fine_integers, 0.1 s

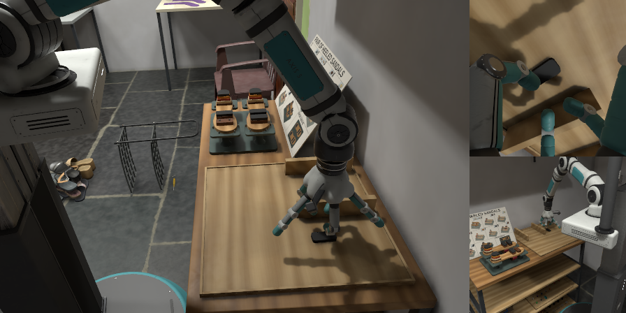R 610 -233 858, 0 1 -100, 16 99 1, 39, tips 0 -28 133, 113 -36 129, 16 22 133, -16 22 133, -113 -37 129. Base. Camera 297 -762 1442, 17 81 -56, 97 -24 -4
61004,-23340,85768,-2582,-31285,-117,3943,0,-2781,13298,11280,-3638,12905,1612,2246,13270,-1620,2245,13274,-11328,-3689,12873,0,0,0

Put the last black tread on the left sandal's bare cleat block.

61200,-24266,83588,-2596,-31336,-10,3954,0,-2774,13297,11242,-3617,12934,1616,2265,13271,-1633,2250,13305,-11323,-3695,12889,12,2,0
